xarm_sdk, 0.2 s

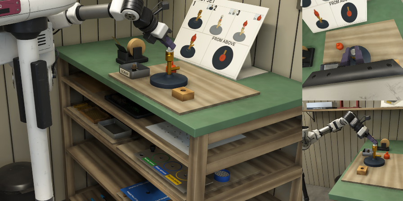R 748 -141 153, 72 -20 -66, -27 -96 0, 15. Base. Camera -562 -996 556, 76 54 -37, 59 -81 2
arm.set_servo_cartesian([747.6, -141.0, 153.1, 180.0, -48.5, -15.5])
arm.set_gripper_position(113)
base.move(0.0, 0.0, 0.0)

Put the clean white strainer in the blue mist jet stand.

arm.set_servo_cartesian([747.6, -141.0, 151.1, 180.0, -48.5, -15.5])
arm.set_gripper_position(344)
base.move(0.1, 0.0, 0.0)
